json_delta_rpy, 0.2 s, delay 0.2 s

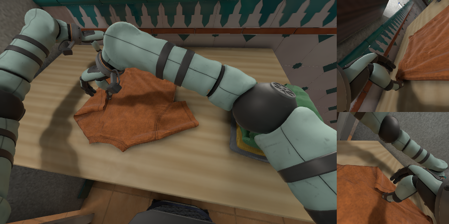R 504 287 850, -5 23 -97, 4 97 23, 39, tips 13 14 104, 17 65 105, 3 66 105. L 748 356 845, 25 -25 -93, -56 75 -35, 40, tips 13 -13 104, 18 -65 105, 4 -66 106. Base. Head 10 33. Camera 289 18 1124, 53 14 -83, 16 -99 -7

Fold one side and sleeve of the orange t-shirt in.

{"right": {"position": {"x": 6.7, "y": 5.6, "z": -3.6}, "rotation": {"roll": 0.6, "pitch": -1.3, "yaw": 1.1}}, "left": {"position": {"x": -2.2, "y": -2.6, "z": -3.0}, "rotation": {"roll": 1.2, "pitch": -1.3, "yaw": -4.4}}}
